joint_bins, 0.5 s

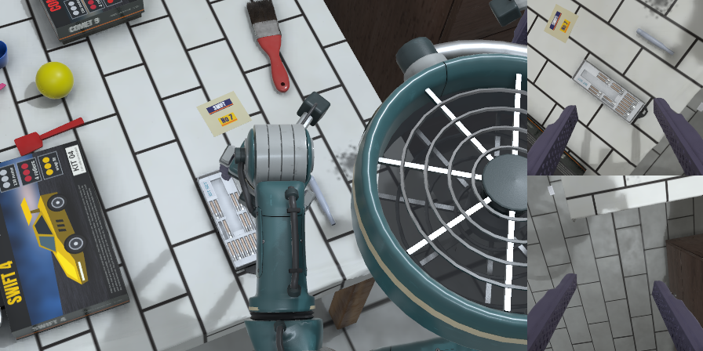R joints 92 6 -74 79 -91 105 -1, 348 0 225, 1 2 -100, 96 -26 0, 80. L joints 25 70 -10 107 75 -92 150, 355 351 163, 31 -9 -95, -74 -64 -18, 80. Torso joints 304. Camera -54 560 1058, 42 -22 -88, -39 -92 4

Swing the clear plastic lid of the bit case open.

128 128 128 128 128 128 128 255 103 41 191 140 61 130 131 255 128
